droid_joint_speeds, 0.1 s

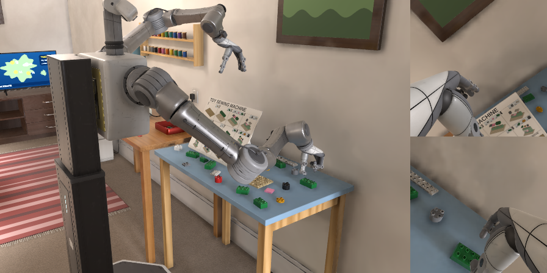R joints 32 40 -31 86 30 -63 34, 735 -348 57, 0 0 -100, 100 -1 0, 28, tips 15 20 122, 17 82 123, 7 47 80, -11 43 71. L joints 110 51 -79 95 -99 80 -110, 621 43 455, 0 0 -100, -100 0 0, 104, tips 9 10 133, 25 -112 135, 6 -113 135, -11 -113 131. Torso joints 716. Base. Camera -429 -1302 687, 53 79 -31, 83 -56 -1

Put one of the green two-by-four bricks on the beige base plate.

[-0.04, -0.04, -0.01, -0.05, -0.11, 0.09, 0.03, 0.73, 0.000, 0.000, 0.000, 0.000, 0.000, 0.000, 0.000, 0.000, 0.000, 0.000, 0.000, 0.000, 0.00, 0.00, 0.00, 0.00, 0.00, 0.00, 0.00, 0.00, 0.000, 0.000, 0.000, 0.000, 0.000, 0.000, 0.000, 0.000, 0.000, 0.000, 0.000, 0.000, 0.000, 0.000, 0.000, 0.00]
